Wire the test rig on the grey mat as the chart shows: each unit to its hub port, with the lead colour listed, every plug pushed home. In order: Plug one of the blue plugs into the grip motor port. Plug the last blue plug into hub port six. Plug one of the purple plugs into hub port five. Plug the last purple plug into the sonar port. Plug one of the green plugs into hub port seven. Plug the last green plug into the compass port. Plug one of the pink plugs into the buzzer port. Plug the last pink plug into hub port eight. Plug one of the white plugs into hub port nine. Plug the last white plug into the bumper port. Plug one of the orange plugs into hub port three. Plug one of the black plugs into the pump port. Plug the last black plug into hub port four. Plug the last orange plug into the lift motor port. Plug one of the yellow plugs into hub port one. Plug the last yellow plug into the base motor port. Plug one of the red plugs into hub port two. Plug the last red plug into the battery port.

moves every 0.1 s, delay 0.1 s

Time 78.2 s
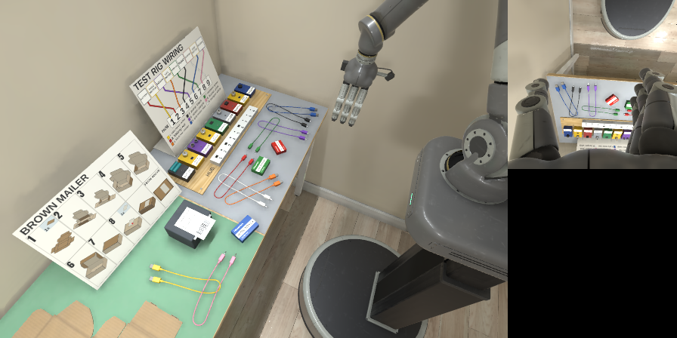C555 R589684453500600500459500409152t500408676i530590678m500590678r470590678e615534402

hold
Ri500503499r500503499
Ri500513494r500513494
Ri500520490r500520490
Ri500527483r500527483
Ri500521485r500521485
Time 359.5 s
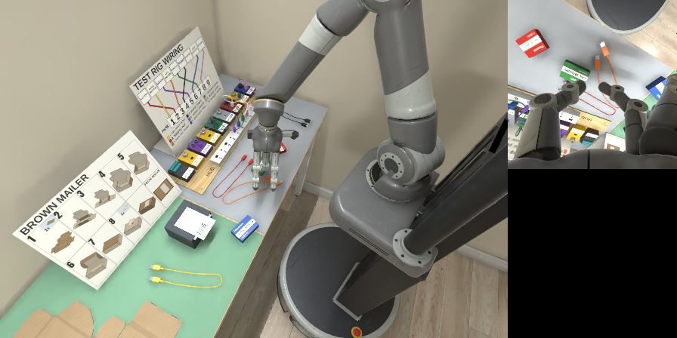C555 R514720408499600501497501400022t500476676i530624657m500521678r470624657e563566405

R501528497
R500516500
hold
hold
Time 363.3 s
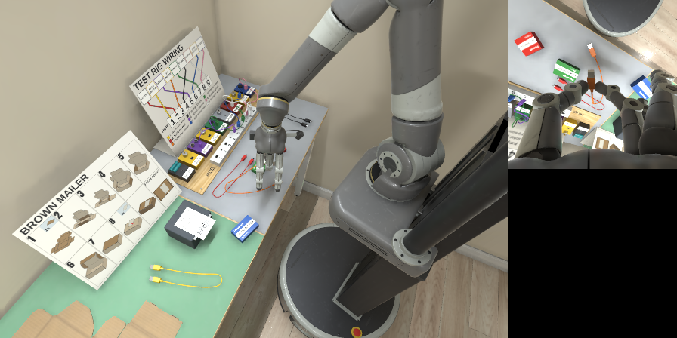C555 R515702402499600501498501400010t500481676i530605672m500514678r470600674e578556393

R501450495
R501450496i500497501
R502451497
R503453498
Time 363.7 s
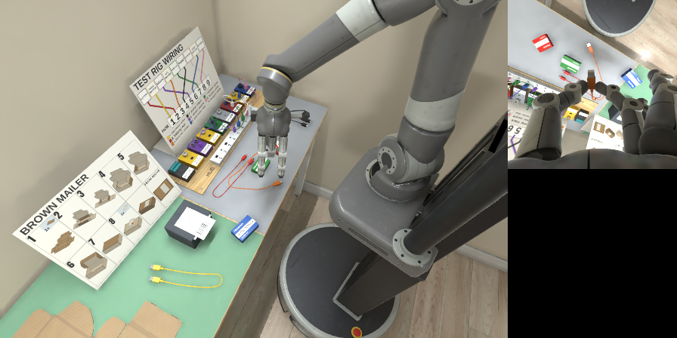C555 R516682400499600500498500400010t500481676i530601673m500514678r470600674e587550377

R503456499
R504459500499501499500
R504460501
R504461502499501500500
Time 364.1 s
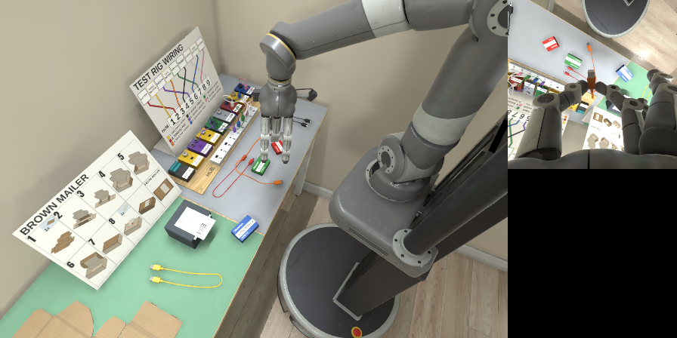C555 R518661400499600500498500400010t500481676i530601673m500514678r470600674e594549352

R504463502499502500500
R504464503
R504466504500501499500e510500497
R504467504500501499500e511499502
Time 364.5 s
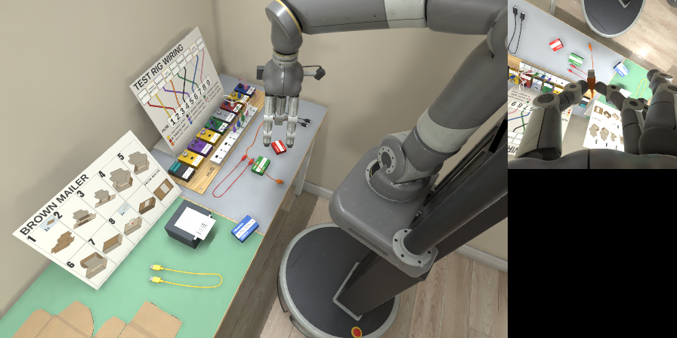C555 R520645401499600500496500400010t500481676i530601673m500514678r470600674e598550345

R505468505499502499500e509500503
R504471505e507500503
R503476505500501499500
R504477507500502499500
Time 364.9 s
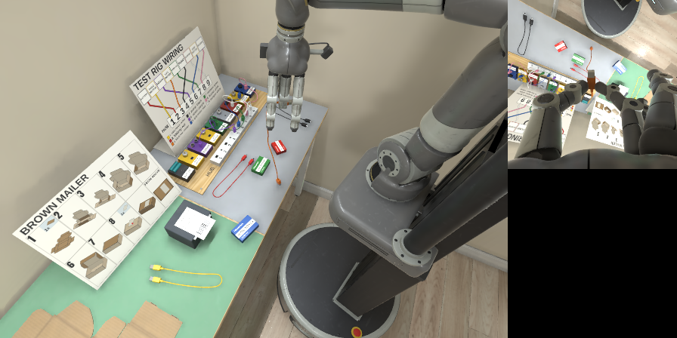C555 R522633403499600499494499400010t500481676i530601673m500514678r470600674e601550345

R507475511
R512476517500502500500e504499505
R519480525500504500500e504499507
R523487532500504499500
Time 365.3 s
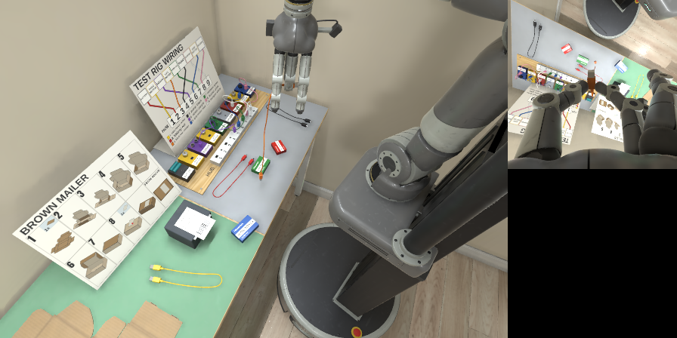C555 R527622410499600499490499401010t500481676i530601673m500514678r470600674e603550346

R526494537500504499500
R527498539500504500500
R529500540500505500500
R529501539500505499500
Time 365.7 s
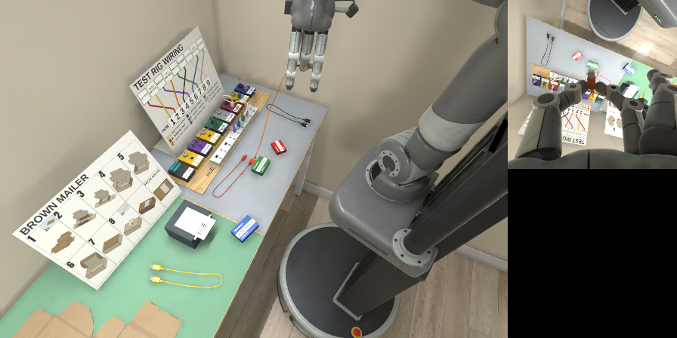C555 R539621427499600499484499401010t500481676i530601673m500514678r470600674e601549351

R527501537500504499500
R524502535501504500500
R523503532501504500500
R521504529501504499500
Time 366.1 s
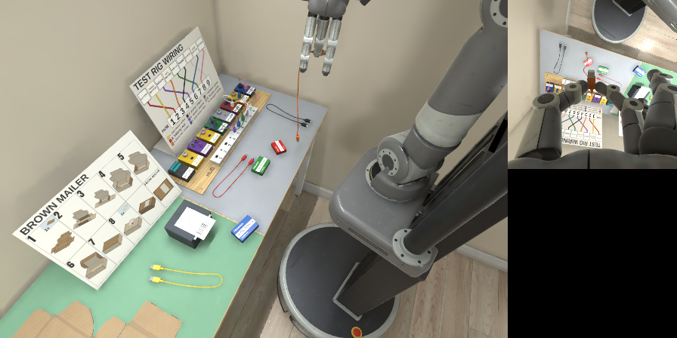C555 R550621443499600499477498403010t500481676i530601673m500514678r470600674e599549358

R519505526501504499500
R517505524501503500500
R517505523500503500500
R516505523500503500500
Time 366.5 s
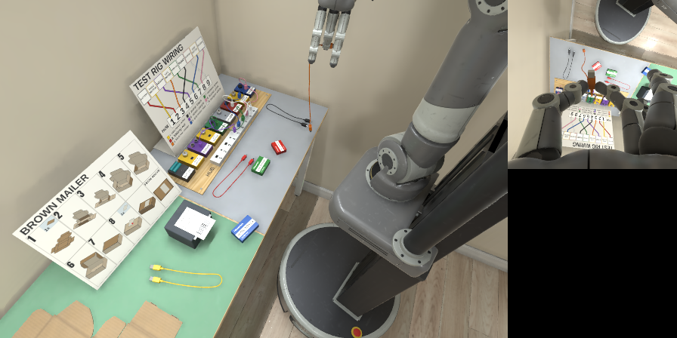C555 R558624454500600499472499404010t500481676i530601673m500514678r470600674e597549365

R515505522501503500500
R511504515
R505501506
hold
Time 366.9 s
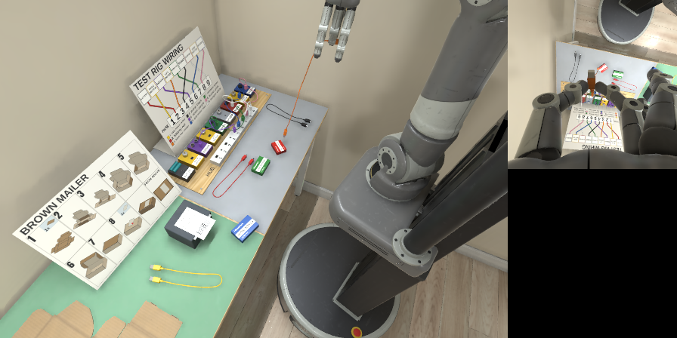C555 R563625461499600499470499405010t500481676i530601673m500514678r470600674e597549369

hold
hold
hold
hold
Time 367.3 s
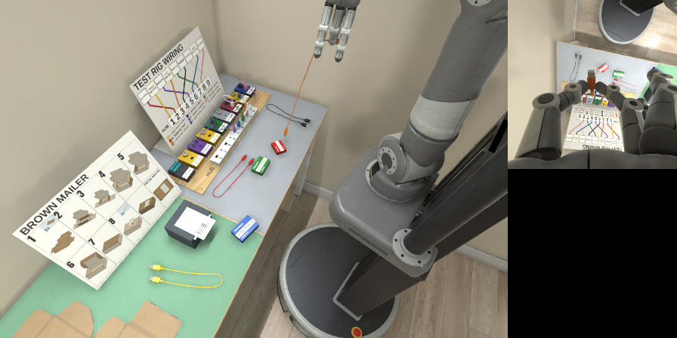C555 R563625461500600499470499405010t500481676i530601673m500514678r470600674e597549369

hold
hold
hold
hold
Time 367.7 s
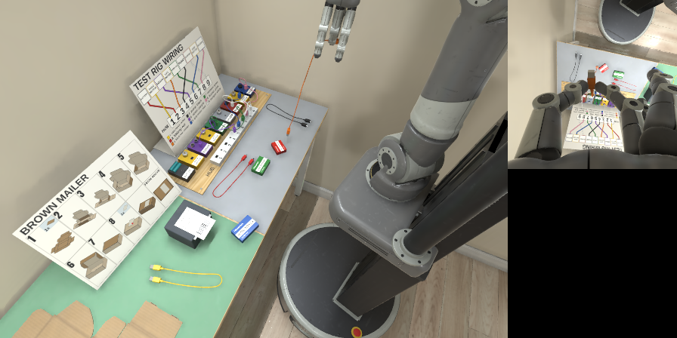C555 R563625461500600500470499405010t500481676i530601673m500514678r470600674e597549369

hold
hold
hold
hold
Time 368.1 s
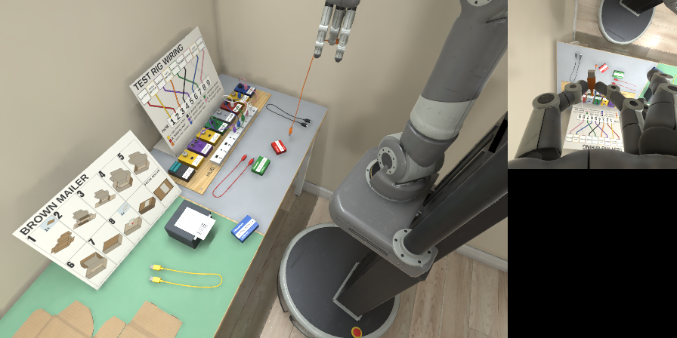C555 R563625461500600500470499405010t500481676i530601673m500514678r470600674e597549369

hold
hold
hold
hold
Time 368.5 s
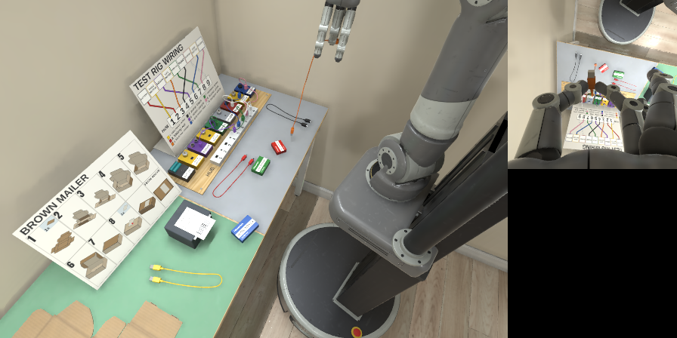C555 R563625461500600500470499405010t500481676i530601673m500514678r470600674e597549369

hold
hold
hold
hold
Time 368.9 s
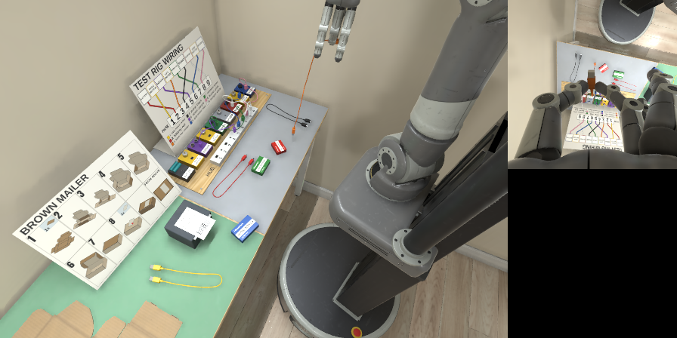C555 R563625461500600500470499405010t500481676i530601673m500514678r470600674e597549369

hold
hold
hold
hold
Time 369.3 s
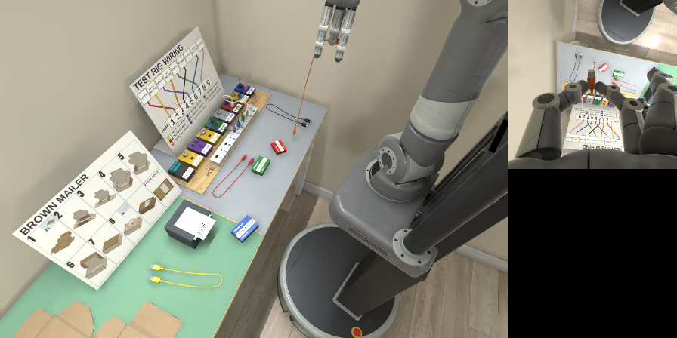C555 R563625461500600500470499405010t500481676i530601673m500514678r470600674e597549369

hold
hold
hold
hold
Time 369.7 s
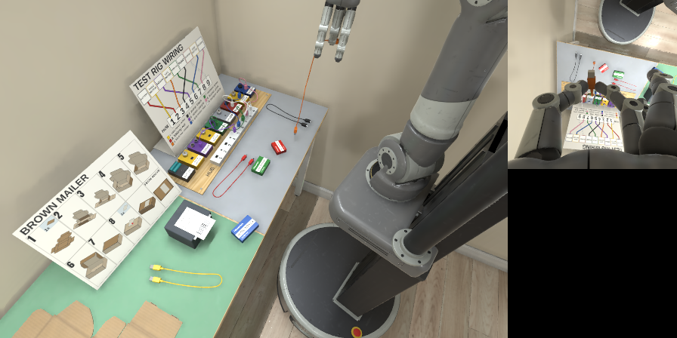C555 R563625461500600500470499405010t500481676i530601673m500514678r470600674e597549369

hold
hold
hold
hold
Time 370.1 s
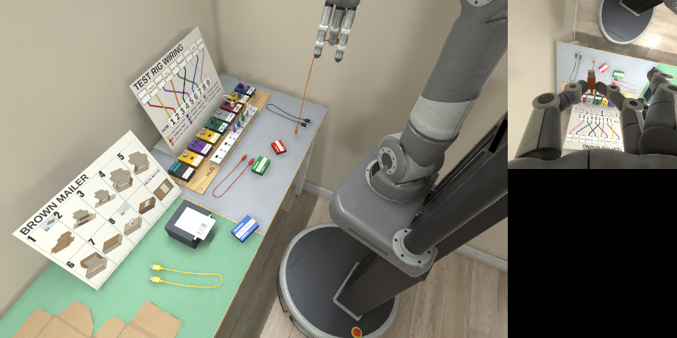C555 R563625461500600500470499405010t500481676i530601673m500514678r470600674e597549369

hold
hold
hold
hold
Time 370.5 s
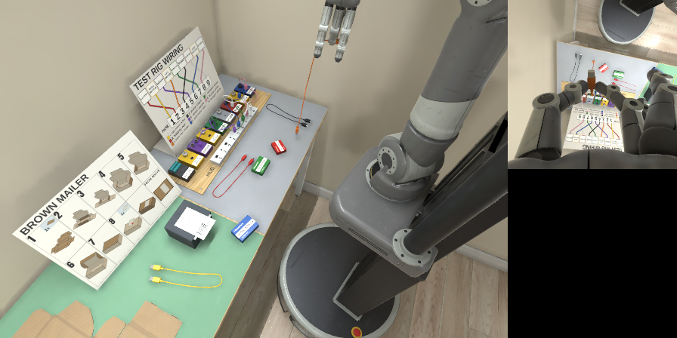C555 R563625461500600500470499405010t500481676i530601673m500514678r470600674e597549369

hold
hold
hold
hold
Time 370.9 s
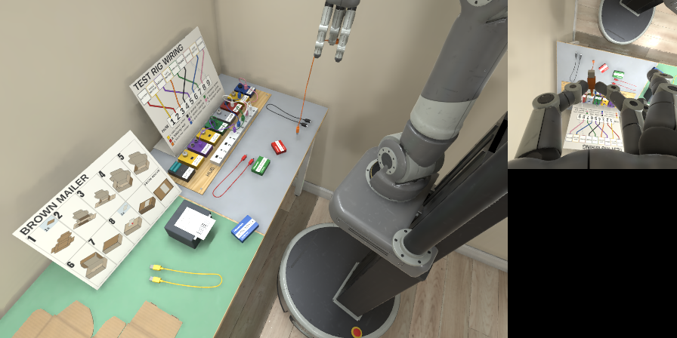C555 R563625461500600500470499405010t500481676i530601673m500514678r470600674e597549369

hold
hold
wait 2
R502508500
R503515500
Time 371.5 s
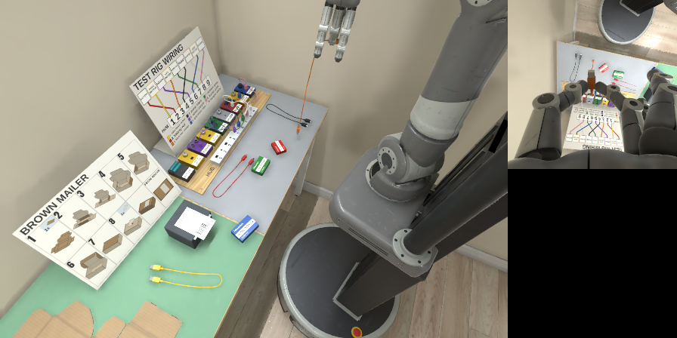C555 R563626461500600500470500405010t500481676i530601673m500514678r470600674e597549369

R503518500
R501520500501500499500
R492522500
R483524501500499500500
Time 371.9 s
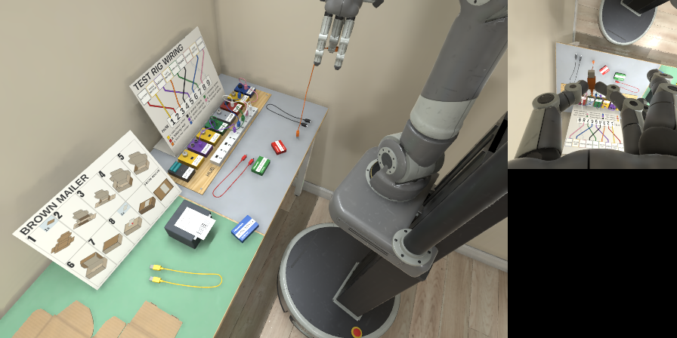C555 R563634461500600500470500405010t500481676i530601673m500514678r470600674e596549370

R479526502500498500500
R478526501500497500500
R478526500500497501500
R478527501501497501500
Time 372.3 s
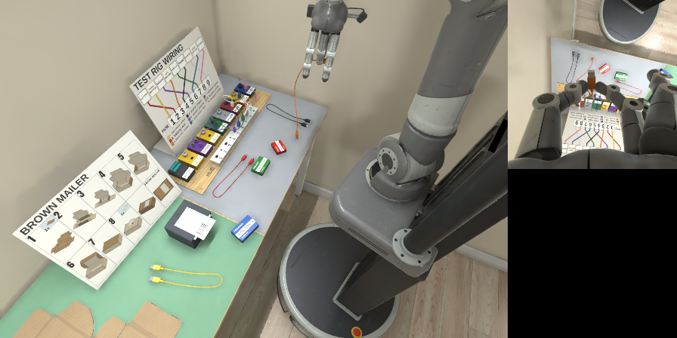C555 R554646461501600499473500404010t500481676i530601673m500514678r470600674e593550376

R477530504501497500500
R476533506500496500500
R474537510500494501500
R474541513501492501500e487511534
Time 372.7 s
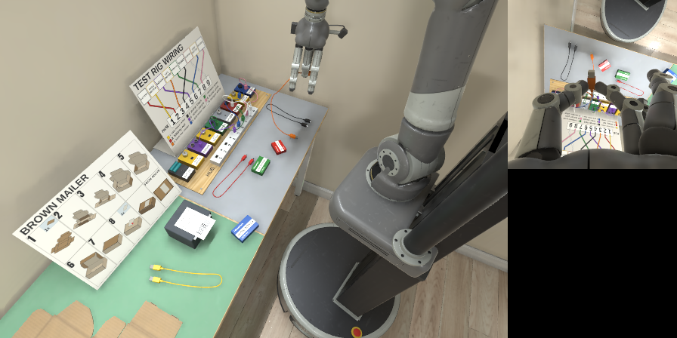C555 R543660463501600499478499402010t500481676i530601673m500514678r470600674e587553387

R473543516501491501500
R473544519501490501500
R472545521501489501500
R473544524501488501500
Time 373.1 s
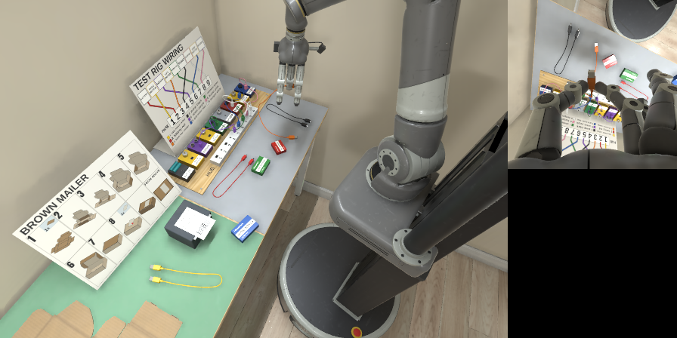C555 R531680471501600499492499400010t500481676i530601673m500514678r470600674e579561405

R474540529501488501500
R474538534501488501500
R474537537501487500500
R474537538501486500500
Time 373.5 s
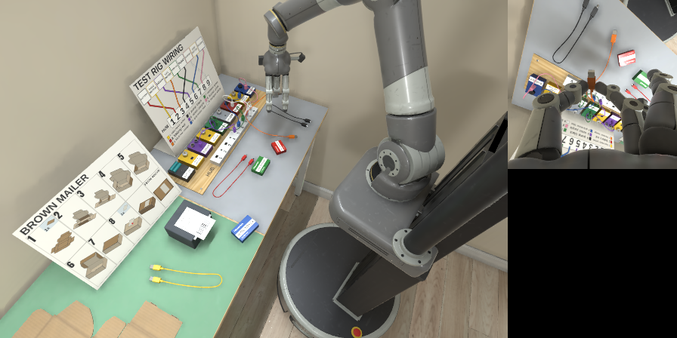C555 R519698484501600499511499401010t500481676i530601673m500514678r470600674e570576423

R475537538501487501500e487544537
R477537535501488501500e491546535
R484539527502491501500e495542529
R490540516502495501500e499536523
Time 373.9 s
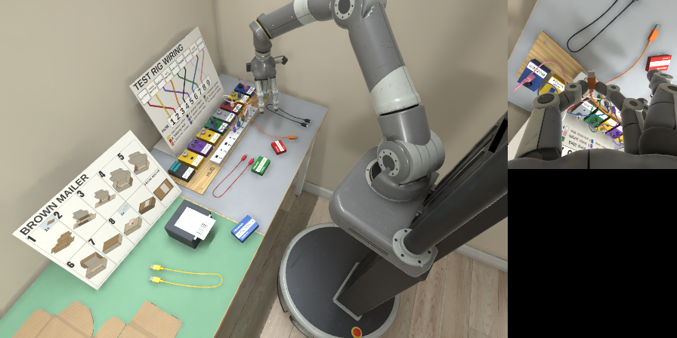C555 R508715499501600499530499404010t500481676i530601673m500514678r470600674e564596438

R496536508e499526515
R500529503501499501500e497517508
R500516501e499508503
hold
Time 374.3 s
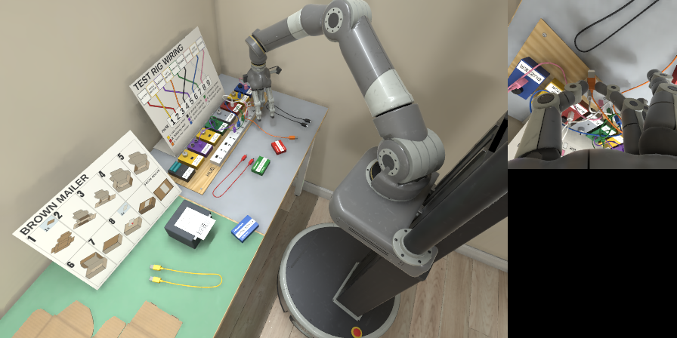C555 R506729502501600499533499406010t500481676i530601673m500514678r470600674e563605443

hold
hold
hold
R501507500
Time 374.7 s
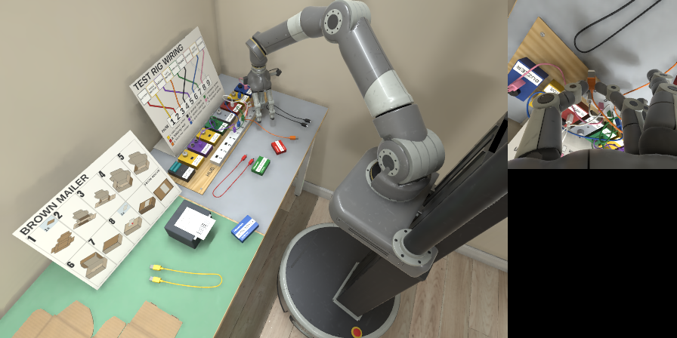C555 R506729502500600500533500406010t500481676i530601673m500514678r470600674e563605443

R501513500500501499500
R501512500502501494500
R501509499504500488500i500499501m500495499
R500509498505499484500
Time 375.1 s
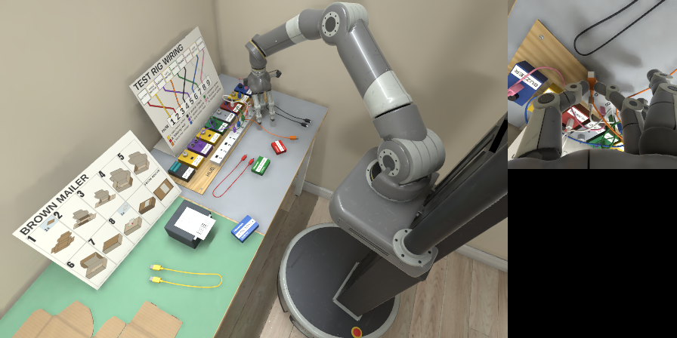C555 R507732503506600503532501405007t500482675i530601673m500512677r470600674e558608441

R500509498505500482500
R500509497505500481500
R499508496505500481500
R497506496506500481500t500506498m500499500
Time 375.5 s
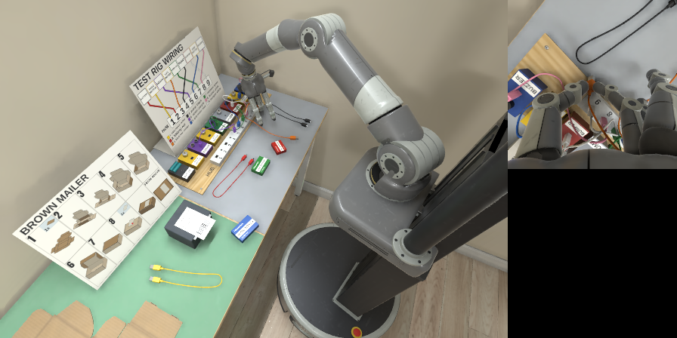C555 R508734503531594511533500405006t500481676i530600674m500510677r470600674e542616435

R497506496506500481500m500496498
R497508496505500482500
R497509496505500483500
R497509496504500488500
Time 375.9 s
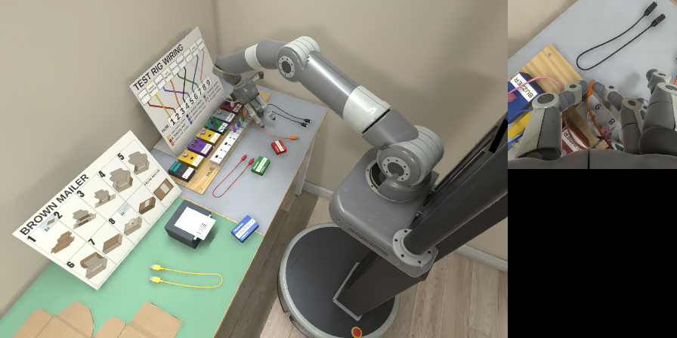C555 R508735503554582519532500405005t500481676i530600674m500510676r470600674e530632428

R497508496502500494500
hold
R499506496
R501500497498500501500
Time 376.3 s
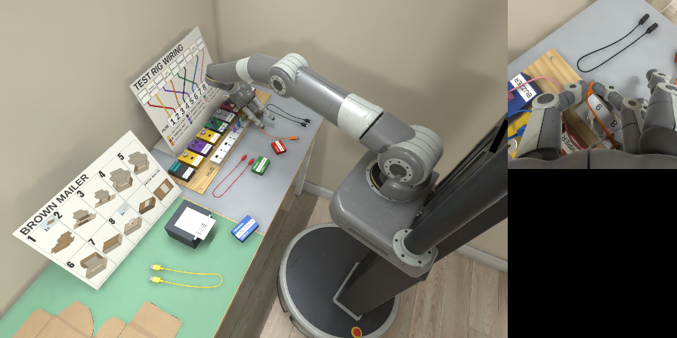C555 R508736503561577521532501405005t500481676i530600674m500509676r470600674e528637427

R504492498498500503500
R505483498497500508500
R503477499496500511500
R502484501497500507500
